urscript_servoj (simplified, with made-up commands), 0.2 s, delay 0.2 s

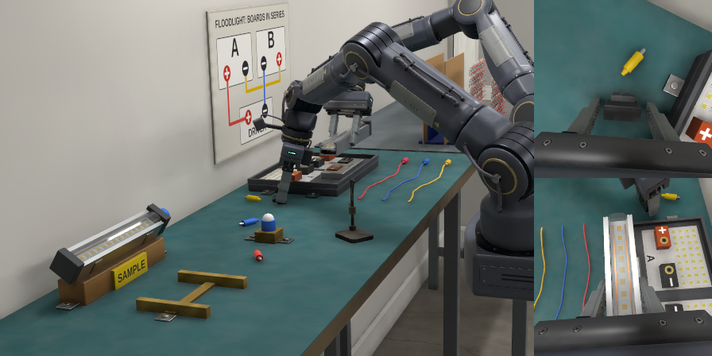R joints 29 37 24 73 -2 74 -99, 536 -267 1005, 0 53 -85, 100 0 0, 42. L joints -25 64 9 60 -43 62 68, 608 -48 922, 24 9 -97, 32 -95 0, 66. Torso joints 522. Base. Camera -134 1755 1409, 39 -89 -23, -92 -39 -4
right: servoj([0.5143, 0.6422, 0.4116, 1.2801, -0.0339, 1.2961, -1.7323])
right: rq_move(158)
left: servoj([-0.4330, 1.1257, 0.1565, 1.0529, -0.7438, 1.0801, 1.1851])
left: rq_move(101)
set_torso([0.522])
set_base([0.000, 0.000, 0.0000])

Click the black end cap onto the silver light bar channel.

right: servoj([0.5125, 0.6405, 0.4108, 1.2797, -0.0360, 1.2971, -1.7305])
right: rq_move(172)
left: servoj([-0.4353, 1.1316, 0.1527, 1.0501, -0.7427, 1.0794, 1.1946])
left: rq_move(164)
set_base([0.000, 0.000, 0.0001])
